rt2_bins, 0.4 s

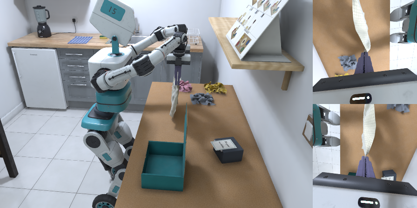R 453 -98 1100, -1 0 -100, 100 3 -1, 2. L 448 118 1100, -1 0 -100, -100 -4 1, 2. Base. Camera 515 -1454 1673, -12 88 -47, 99 14 0

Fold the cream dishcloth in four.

0 169 129 122 128 128 128 255 168 129 122 128 128 128 255 128 128 128
